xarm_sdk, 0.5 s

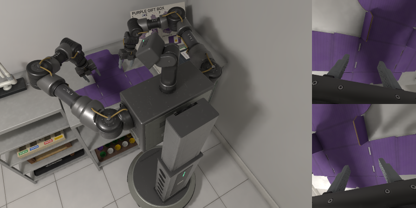R 566 -49 103, 3 27 -96, -7 -96 -27, 69. L 581 171 102, -1 -27 -96, -7 -96 27, 69. Base. Camera -370 346 1091, 47 -33 -82, -54 -84 3
right.set_servo_cartesian([565.6, -48.6, 102.8, -164.0, -0.4, -4.5])
right.set_gripper_position(535)
left.set_servo_cartesian([581.1, 171.0, 102.2, 164.2, -0.4, -4.1])
left.set_gripper_position(534)
base.move(0.0, 0.0, 0.0)

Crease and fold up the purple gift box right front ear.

right.set_servo_cartesian([444.7, -68.1, 49.6, -174.4, 0.1, -4.3])
right.set_gripper_position(618)
left.set_servo_cartesian([465.2, 208.0, 49.5, 174.4, -0.1, -4.0])
left.set_gripper_position(616)
